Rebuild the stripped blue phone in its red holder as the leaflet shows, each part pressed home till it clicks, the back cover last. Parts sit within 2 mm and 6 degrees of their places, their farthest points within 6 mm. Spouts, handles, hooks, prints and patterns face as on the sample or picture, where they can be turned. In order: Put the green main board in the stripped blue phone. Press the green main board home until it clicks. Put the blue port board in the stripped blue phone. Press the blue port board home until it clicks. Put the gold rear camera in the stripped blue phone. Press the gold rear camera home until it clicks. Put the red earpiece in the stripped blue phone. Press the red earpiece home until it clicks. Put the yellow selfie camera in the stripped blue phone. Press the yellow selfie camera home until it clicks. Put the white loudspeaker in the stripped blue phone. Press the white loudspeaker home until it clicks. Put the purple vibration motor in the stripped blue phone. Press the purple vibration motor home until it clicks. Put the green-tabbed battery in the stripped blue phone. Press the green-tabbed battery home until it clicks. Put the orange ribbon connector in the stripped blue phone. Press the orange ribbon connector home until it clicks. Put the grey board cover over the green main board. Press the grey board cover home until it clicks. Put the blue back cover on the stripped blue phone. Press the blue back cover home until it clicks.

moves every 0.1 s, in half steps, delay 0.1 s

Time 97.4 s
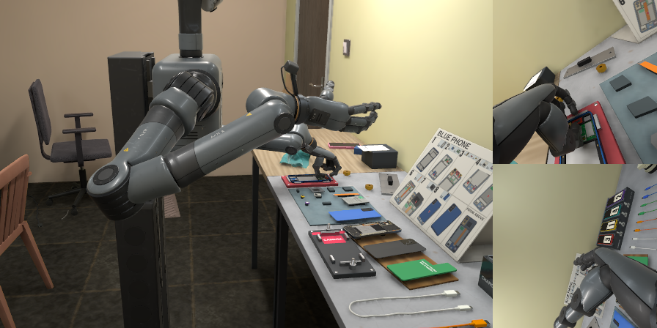C518 R564547508560483578576542451096t517487622i529606623m506607625r482607621e441583457 L583650665511599502405511469006t517470608i525438609m506457574r487460566e465605671

hold
L500498500
hold
L499494502t501506500i501494500
L500488500t501511500i501489500
L498484499501500503500t500515502i501485501
L496482500t500516508i501483509
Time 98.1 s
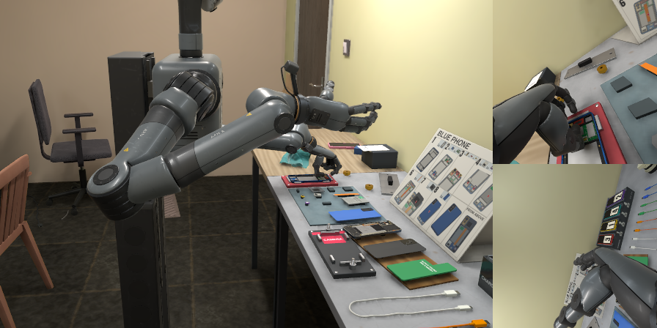C518 R564547508560483578576542451096t517487622i529606623m506607625r482607621e441583457 L583648665511599501405511469017t517477608i526430609m506456575r487460566e466605672

L494482499498500503500t499516513i501483516
L491482499497500505500t500516513i501486513
L488480500498500508500
L487480499499500509500t500506503i500495501
L488486497498500508500t500503500
